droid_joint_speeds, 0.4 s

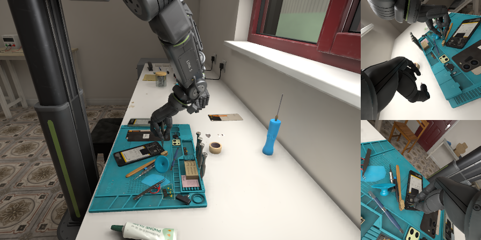R joints 58 35 -119 78 101 -63 -143, 306 -225 825, 2 5 -100, -100 0 -2, 1, tips 13 30 105, 19 40 105, 5 47 106, -8 35 52, -18 33 47. L joints 66 0 -135 58 156 -12 -76, 434 -70 845, -6 0 -100, -13 99 1, 14, tips 14 -21 91, 14 -59 92, 5 -37 63, -8 -33 55, -18 -33 50. Torso joints 927. Base. Camera 324 -808 1180, 6 89 -45, 100 -6 2

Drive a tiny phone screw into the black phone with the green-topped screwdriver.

[0.01, 0.01, 0.00, 0.03, 0.00, 0.00, 0.01, 1.00, 0.000, 0.000, 0.000, 0.000, 0.000, 0.000, 0.000, 0.000, 0.000, 0.000, 0.000, 0.000, 0.000, 0.000, 0.000, 0.00, 0.00, 0.00, 0.00, 0.00, 0.00, 0.00, 0.82, 0.000, 0.000, 0.000, 0.000, 0.000, 0.000, 0.000, 0.000, 0.000, 0.000, 0.000, 0.000, 0.000, 0.000, 0.000, 0.000, 0.000, 0.000, 0.000]
